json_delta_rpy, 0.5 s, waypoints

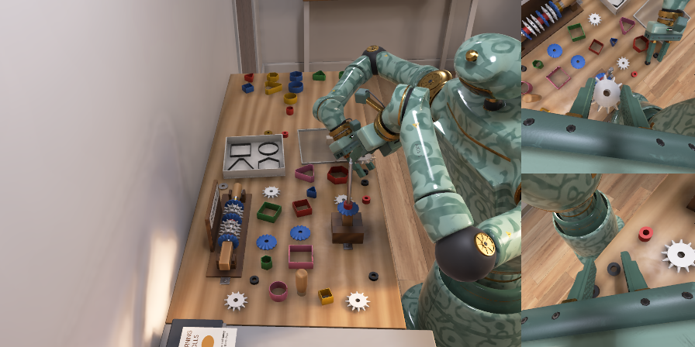R 317 -245 51, -38 59 -71, 84 55 0, 37. L 435 -18 292, 17 -53 -83, -95 -32 1, 37. Base. Camera 818 816 937, -13 -78 -61, -97 22 -6

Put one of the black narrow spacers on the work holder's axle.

{"right": {"position": {"x": -0.6, "y": 6.7, "z": -35.9}, "rotation": {"roll": 0.0, "pitch": -0.3, "yaw": 0.0}}, "left": {"position": {"x": 13.1, "y": -41.3, "z": -7.5}, "grip": 0.29}, "base": {"forward": 0.1, "left": 0.0, "turn_left": 0.0}}
